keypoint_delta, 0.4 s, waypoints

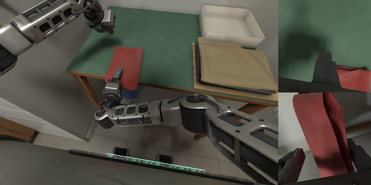R -86 443 353, 14 17 97, -4 98 -17, 75. L -133 346 556, 22 83 51, 97 -14 -20, 0. Base. Head 9 58. Camera 1213, 0 85 53, 100 0 0

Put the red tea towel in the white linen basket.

R499499497499505499500496500 L500500500504499499496501501 B500500500
